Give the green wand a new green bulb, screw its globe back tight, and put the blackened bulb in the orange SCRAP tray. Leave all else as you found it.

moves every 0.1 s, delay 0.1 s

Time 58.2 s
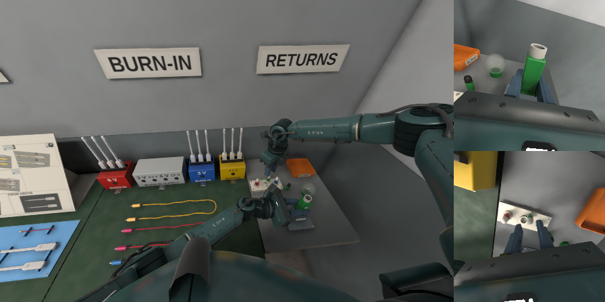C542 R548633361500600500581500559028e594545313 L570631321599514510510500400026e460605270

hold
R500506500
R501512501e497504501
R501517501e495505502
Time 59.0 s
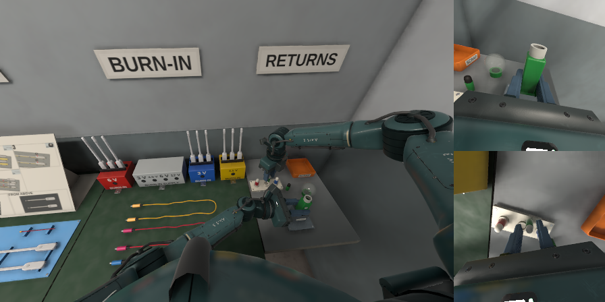C542 R548643361500600500581500559028e591550314 L570631321599514510510500400026e460605270

hold
hold
R501500500500501500481
hold
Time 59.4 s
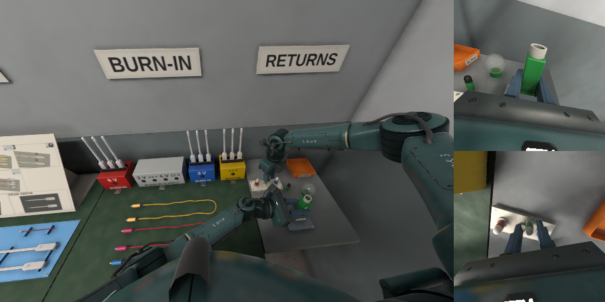C542 R548643361500600500581500558024e591550314 L570631321599514510510500400026e460605270

hold
hold
hold
hold
R500493500500500500495
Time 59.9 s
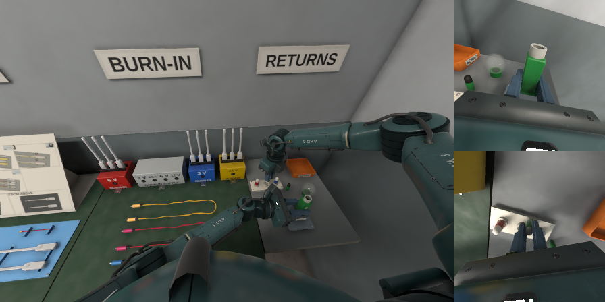C542 R548643361500600500581500558013e591550314 L570631321599514510510500400026e460605270

R500485500
R500475500
R500466500
R500458498
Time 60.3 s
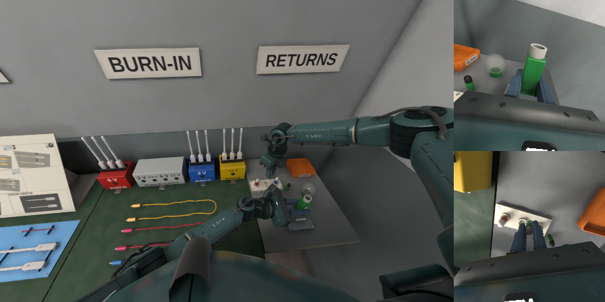C542 R548633361500600500581500558013e594545313 L570631321599514510510500400026e460605270

R502454495500501500500
R506455489500502500500
R510458481500503500500e521477484
R514467471
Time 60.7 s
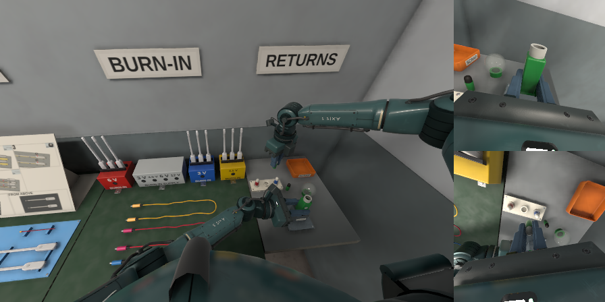C542 R550613356500600501583499556013e602535307 L570631321599514510510500400026e460605270

R518477463499502500500
R521489459499503500500
R522496457
R522499456499502500500
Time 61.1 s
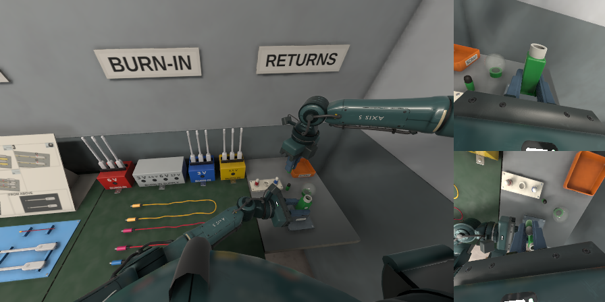C542 R560606336500600501585500553013e616533294 L570631321599514510510500400026e460605270

R521501458500502500500
R517504466
R512507475
R507511485
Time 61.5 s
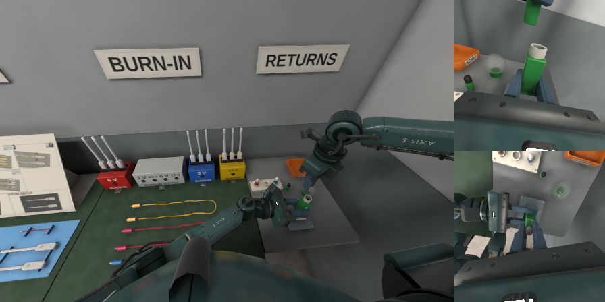C542 R566608324499600501586500551013e626537280 L570631321599514510510500400026e460605270

R503513494
R501509499
hold
hold
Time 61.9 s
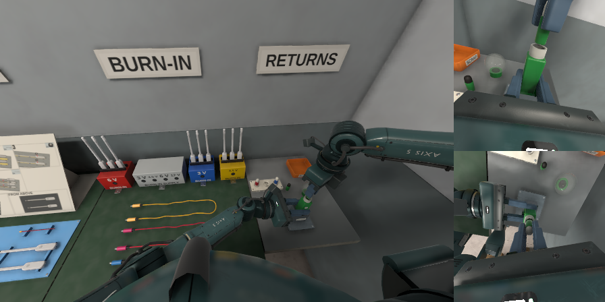C542 R567612322500600500586500551013e626538279 L570631321599514510510500400026e460605270

hold
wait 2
R499500500e497496503
hold
hold
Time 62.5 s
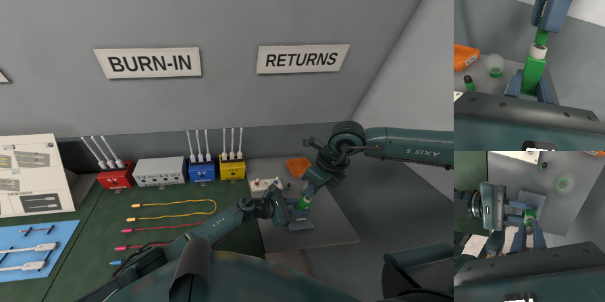C542 R567611322500600500586500551013e626537280 L570631321599514510510500400026e460605270

hold
R501502500
R502504500
R502506499
R500507499
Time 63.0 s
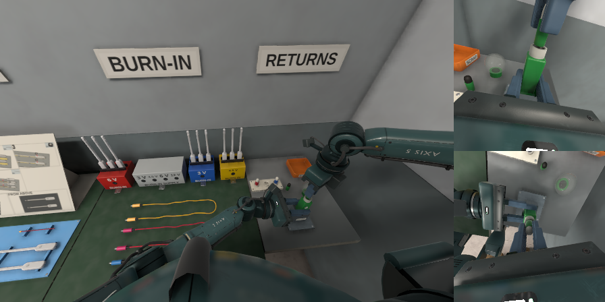C542 R567612322500600500586500551013e626537279 L570631321599514510510500400026e460605270

R500507500
R500509500
R501510500
R501510500
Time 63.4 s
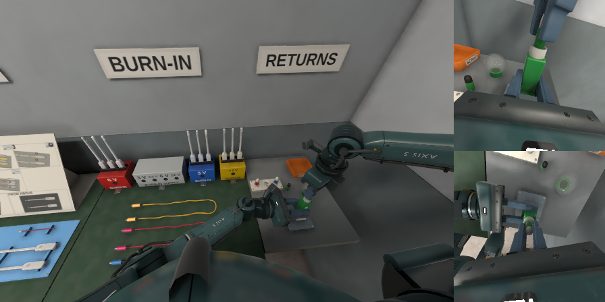C542 R567615322500600501586500551013e626538280 L570631322599514510510500401026e460605270

R501508500
hold
R501506500
hold
R501505500
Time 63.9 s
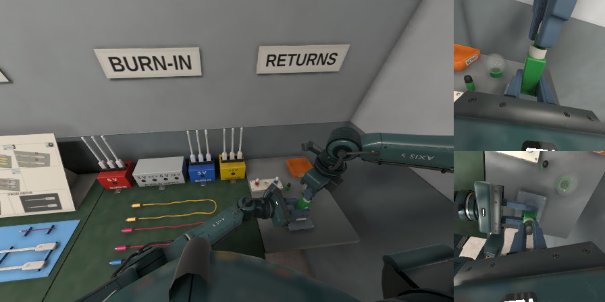C542 R567616322500600501586500551013e626538280 L570631322599514510510500401026e460605270

R501502500
R501500500
R501499500
R500499500
R500499500500500499500
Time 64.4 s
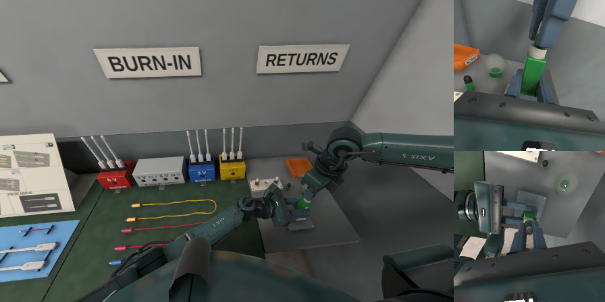C542 R567615322499600500586500551013e626538280 L570631321599514510510500400026e460604270

hold
R500500500500500500515
hold
hold
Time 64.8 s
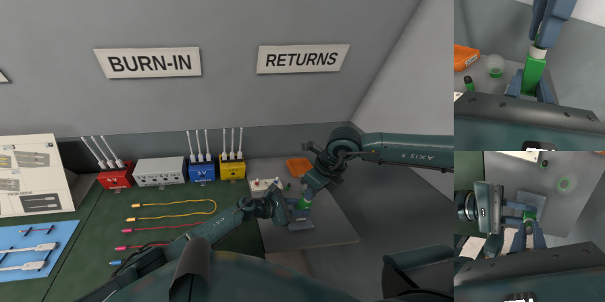C542 R567615322500600500586500551019e626538280 L570631321599514510510500400026e460605270

hold
R500499500
R500493500
R500486500500500500540
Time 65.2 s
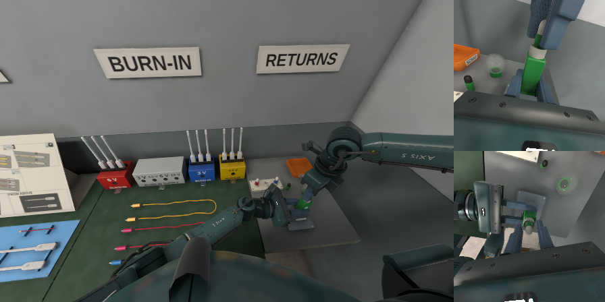C542 R567614322500600500586500551028e626538280 L570631321599514510510500400026e460605270

R501478501500498500540
R502475503500495500540
R507481510500490500533
R514491518500485500500
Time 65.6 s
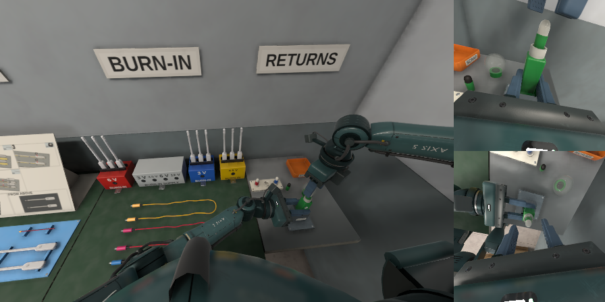C542 R569605324500600501581500558060e627537278 L570631321599514510510500400026e460605270

R520499527500479500500
R524504533500475499500
R525509535500473500500
R524515534500472500500e493497513
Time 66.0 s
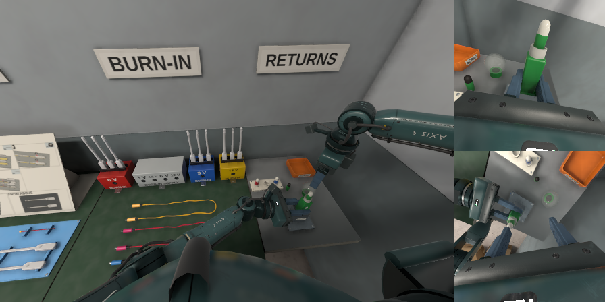C542 R577605335500600500560500580075e625537280 L570631321599514510510500400026e460605270

R520525528501472500500
R514533521501472500500
R508538511501474500500
R503537504501477500500
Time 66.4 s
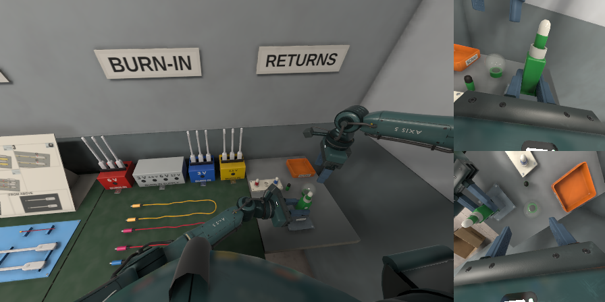C542 R585618346500600500522500597075e622538286 L570631321599514510510500400026e460605270

R500528501501482500500
R500517500500489500500
R500508500500495500500
hold
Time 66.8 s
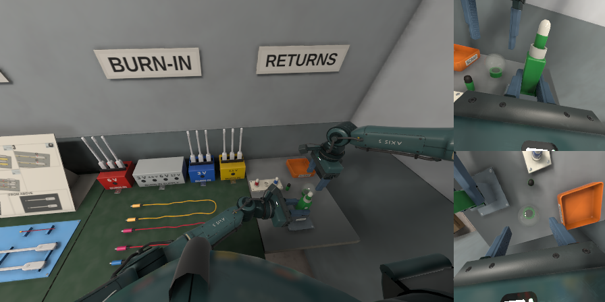C542 R586628347499600500499500600075e620541289 L570631321599514510510500400026e460605270

hold
hold
R500505500
R500512500
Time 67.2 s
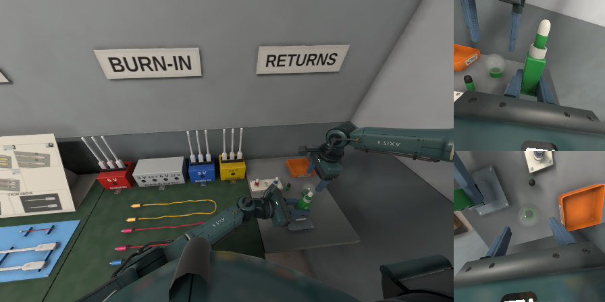C542 R586629347499600500499500600075e620541289 L570631321599514510510500400026e460605270

R500519499
R500524499
R499526500e492505511
R499525501e492505510
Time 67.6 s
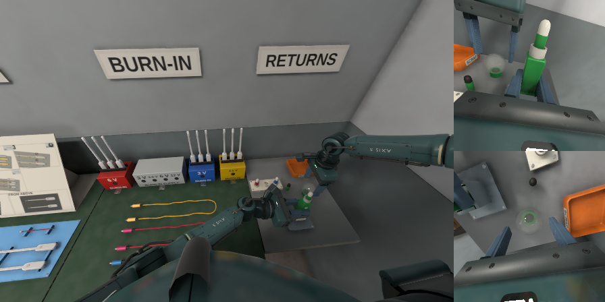C542 R586639346500600500499500600075e618544292 L570631321599514510510500400026e460605270

R500519501
R501513499
R500506500
hold
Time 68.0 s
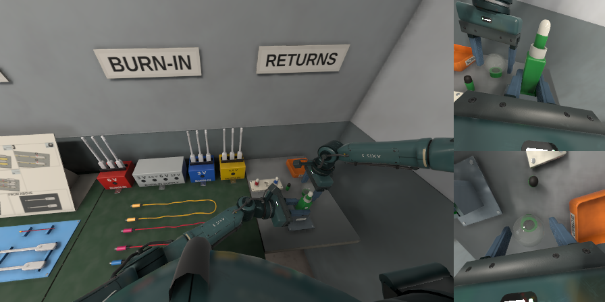C542 R586645347500600500499500600075e616546294 L570631321599514510510500400026e460605270

hold
R500500500500500500476
hold
hold
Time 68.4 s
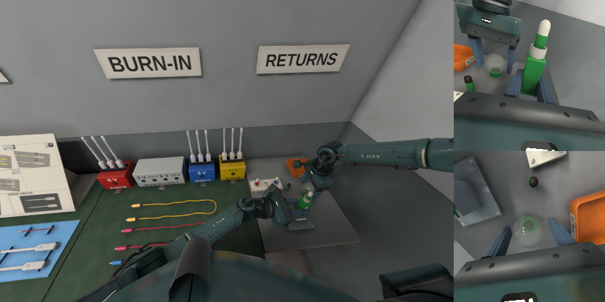C542 R586645347500600500499500600065e616546294 L570631321599514510510500400026e460605270

hold
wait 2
R500500499500500500495
hold
hold
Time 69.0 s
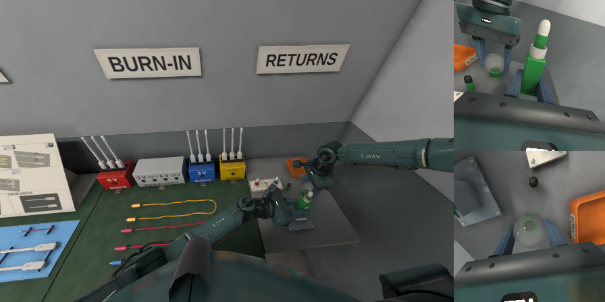C542 R586645347500600500499500600055e616546294 L570631321599514510510500400026e460605270

hold
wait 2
R500493500
R500483500
R500470501
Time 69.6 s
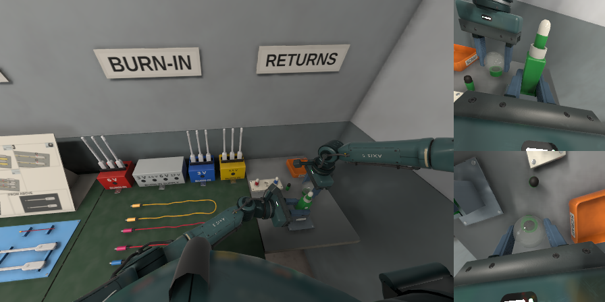C542 R586642347500600500499500600055e617544293 L570631321599514510510500400026e460605270

R500460501
R500455500
R501457499500499499500
R501463500500493499500
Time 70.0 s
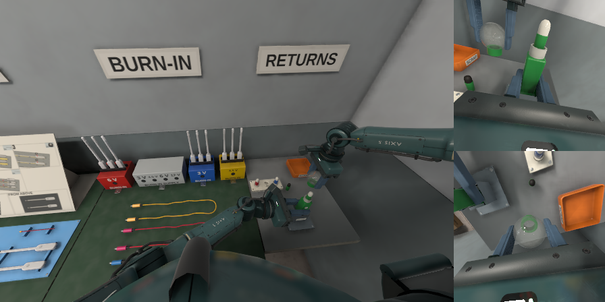C542 R586623347500600501498499600055e622539287 L570631321599514510510500400026e460605270

R500469500500487500500
R498472498500484500500e503490494
R497473496499483500500
R495475493499482500500
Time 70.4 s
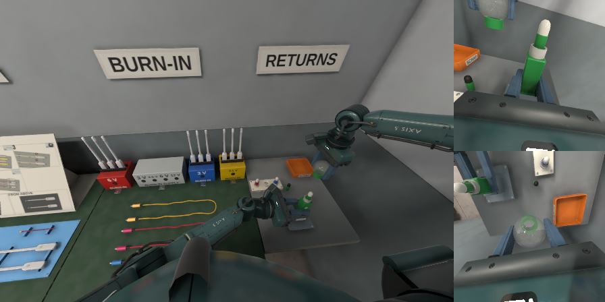C542 R585610346500600500476500597055e623536284 L570631321599514510510500400026e460605270

R493477490500482500500
R490480486500482500500
R487483483500482500500
R485488481500483500500
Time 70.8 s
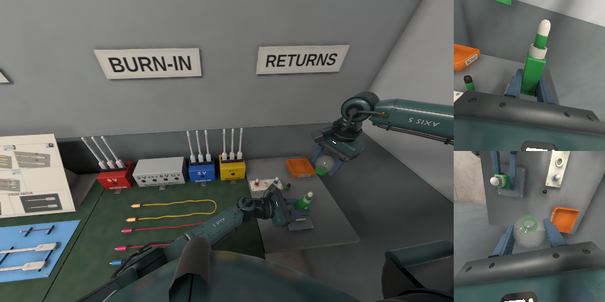C542 R581601340500600500450500587055e625535280 L570631321599514510510500400026e460605270

R485492479500483500500
R484495479500482500500
R484498478500482500500
R484499478499483500500
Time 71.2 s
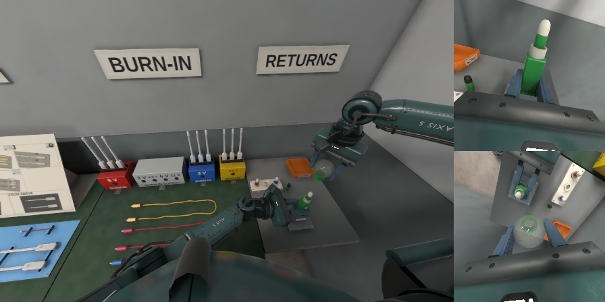C542 R573599329500600501426500568055e627536278 L570631321599514510510500400026e460605270

R484500478499483500500
R486506482500484500500
R489514486500486500500
R494520492500492500500
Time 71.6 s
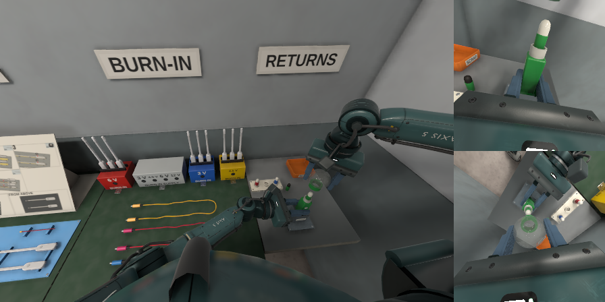C542 R567602323500600500414500551055e627536278 L570631321599514510510500400026e460605270

R498523498
R500520500
R500515500e498499503
R500509500
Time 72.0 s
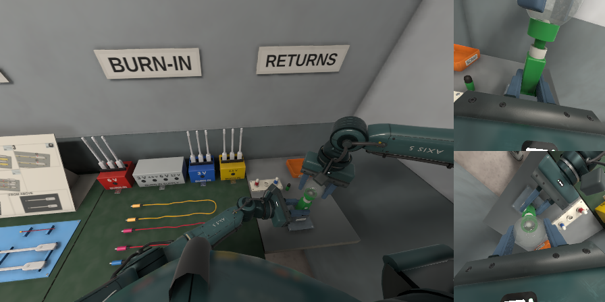C542 R567610322500600500413500549055e626537279 L570631321599514510510500400026e460605270

hold
hold
hold
R500502499
R500504498
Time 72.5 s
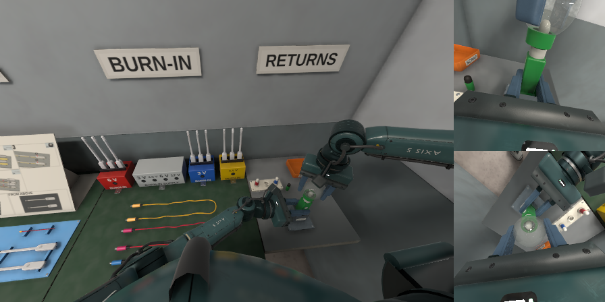C542 R567611322500600500413500549055e626537279 L570631321599514510510500400026e460605270

R500505499
R500505500500502500500
R500504500500511500500
R500501500500523500500
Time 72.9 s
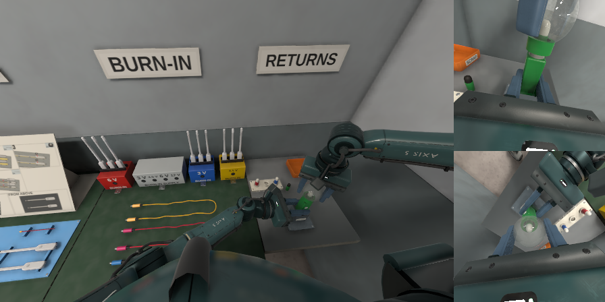C542 R567613322500600501417500555055e626538280 L570631321599514510510500400026e460605270

R500501500499538500500
R500501500499549500500
R500501500499553500500
R501501499499554500500e500498500
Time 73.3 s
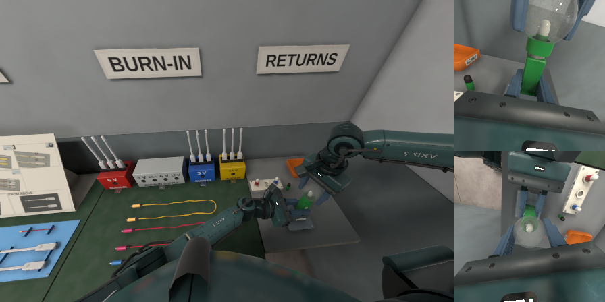C542 R567613322500600500470500595055e626539280 L570631321599514510510500400026e460605270

R501501499499554500500
R500501499499553500500
R500500499499554500500
R500500499499554501500
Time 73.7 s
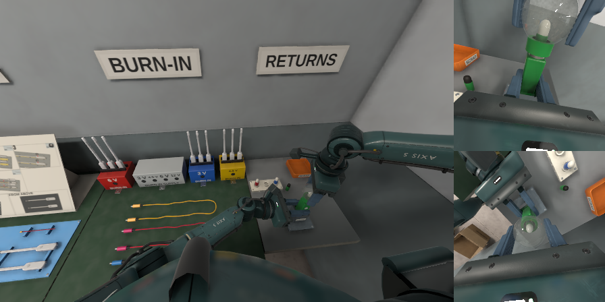C542 R567614322501600501558499582055e626539279 L570631321599514509510500400026e460605270

R500500499499554501500e499499500
R499500499499554501500
R499500499499554501500
R499500499499554501500
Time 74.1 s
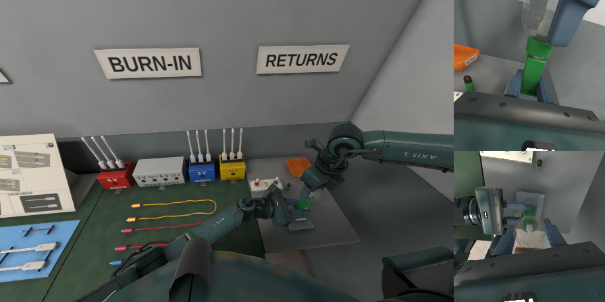C542 R567613322501600501597499523055e626539280 L570631321599514509509500400026e460605270

R499500499499554501500e500499500
R499500499499554501500
R499500499500554501500
R499500499500554501500
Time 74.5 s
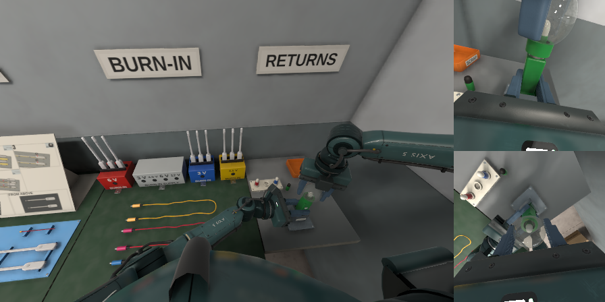C542 R567614322501600500577499436055e626539280 L570631321599514510510501400026e460605270

R499500500500554501500e499499500
R499500500500554501500
R499500500500554500500
R499500500500552500500
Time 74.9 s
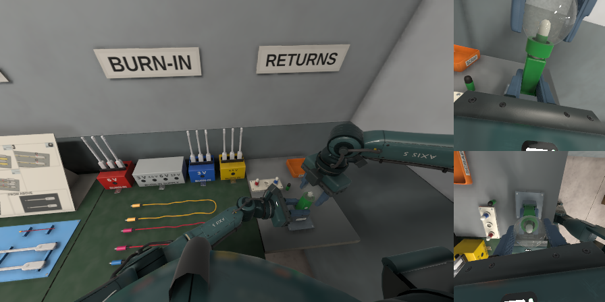C542 R567613322500600500516500401055e626539280 L570631321599513510510501400026e460605270

R499500500500543500500
R500500500500531500500
R500500500500516500500
R500500500500505500500
